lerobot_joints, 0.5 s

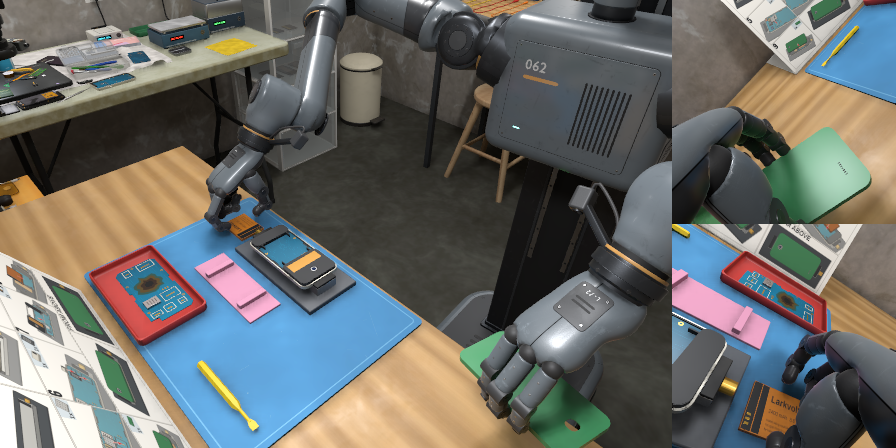R joints 18 104 -38 126 54 -43 73, 527 -379 819, 0 9 -100, 97 -25 -2, 29, tips 18 15 108, 27 78 109, 6 44 75, -13 40 66. L joints 61 76 -50 105 -102 63 -155, 570 164 911, -1 1 -100, -94 34 1, 67, tips 17 -6 124, 28 -90 125, 6 -90 125, -16 -90 121. Torso joints 520. Camera 933 226 1355, -58 -54 -61, -67 74 -1
{"right_j1.pos": 17.8, "right_j2.pos": 104.1, "right_j3.pos": -38.3, "right_j4.pos": 126.2, "right_j5.pos": 54.0, "right_j6.pos": -42.6, "right_j7.pos": 72.6, "right_grip.pos": 30, "right_thumb_x.pos": 17.5, "right_thumb_y.pos": 15.2, "right_thumb_z.pos": 108.3, "right_index_x.pos": 26.8, "right_index_y.pos": 77.8, "right_index_z.pos": 109.0, "right_middle_x.pos": 5.6, "right_middle_y.pos": 43.7, "right_middle_z.pos": 74.7, "right_ring_x.pos": -13.1, "right_ring_y.pos": 40.4, "right_ring_z.pos": 66.4, "left_j1.pos": 61.1, "left_j2.pos": 76.0, "left_j3.pos": -49.7, "left_j4.pos": 104.8, "left_j5.pos": -102.2, "left_j6.pos": 63.0, "left_j7.pos": -155.3, "left_grip.pos": 70, "left_thumb_x.pos": 17.1, "left_thumb_y.pos": -6.1, "left_thumb_z.pos": 123.7, "left_index_x.pos": 27.5, "left_index_y.pos": -90.1, "left_index_z.pos": 125.0, "left_middle_x.pos": 5.6, "left_middle_y.pos": -90.1, "left_middle_z.pos": 124.5, "left_ring_x.pos": -16.4, "left_ring_y.pos": -89.9, "left_ring_z.pos": 120.8, "t1.pos": 519.8}

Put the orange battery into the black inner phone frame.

{"right_j1.pos": 17.4, "right_j2.pos": 103.2, "right_j3.pos": -38.6, "right_j4.pos": 125.9, "right_j5.pos": 52.7, "right_j6.pos": -42.6, "right_j7.pos": 73.0, "right_grip.pos": 31, "right_thumb_x.pos": 17.6, "right_thumb_y.pos": 14.9, "right_thumb_z.pos": 108.3, "right_index_x.pos": 27.3, "right_index_y.pos": 77.8, "right_index_z.pos": 109.1, "right_middle_x.pos": 5.6, "right_middle_y.pos": 43.7, "right_middle_z.pos": 74.8, "right_ring_x.pos": -13.2, "right_ring_y.pos": 40.4, "right_ring_z.pos": 66.5, "left_j1.pos": 61.1, "left_j2.pos": 76.0, "left_j3.pos": -49.7, "left_j4.pos": 104.8, "left_j5.pos": -102.2, "left_j6.pos": 63.1, "left_j7.pos": -155.3, "left_grip.pos": 54, "left_thumb_x.pos": 17.4, "left_thumb_y.pos": -19.2, "left_thumb_z.pos": 123.3, "left_index_x.pos": 29.5, "left_index_y.pos": -83.0, "left_index_z.pos": 125.8, "left_middle_x.pos": 3.6, "left_middle_y.pos": -85.6, "left_middle_z.pos": 123.9, "left_ring_x.pos": -18.5, "left_ring_y.pos": -88.6, "left_ring_z.pos": 121.1, "t1.pos": 519.8}
